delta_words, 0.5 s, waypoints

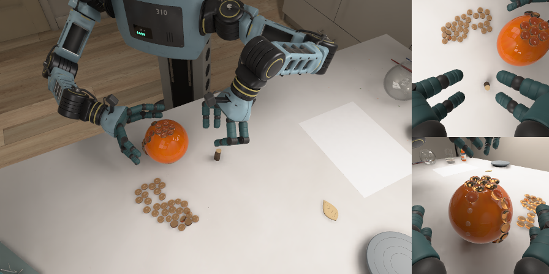R -144 649 518, 93 25 -26, -27 0 -96, 112, tips 19 -83 121, 19 83 121, -19 83 121, -19 -83 121. L 24 585 459, -41 89 -21, -47 -1 88, 41, tips 19 28 112, 19 -29 115, -19 -30 115, -19 30 115. Camera 719, 0 79 62, 100 0 0

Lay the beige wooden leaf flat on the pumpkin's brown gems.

R right 40 down 18 near 11 tipaway 0t500500499i500500500m500500500r500500500 L right 75 down 5 near 40 tipnear 2 ccw 23 tipleft 1 close 9t500497497i500505496m500505495r500495495
